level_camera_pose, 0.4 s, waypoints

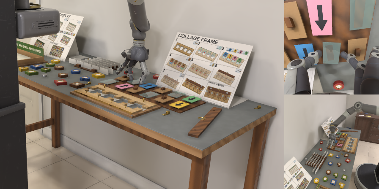R 2 510 1772, -1 100 0, -63 -1 78, 58, tips 0 -43 176, 30 123 159, 0 39 178, -30 123 159. Base. Camera 539, 2 32 95, 100 -6 0
R501628693499600500437499578058t500500500i500500500m500500500r500500500 B500500500

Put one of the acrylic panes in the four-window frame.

R501628693500600500437500578050t500505500i500503498m500496500r500502498
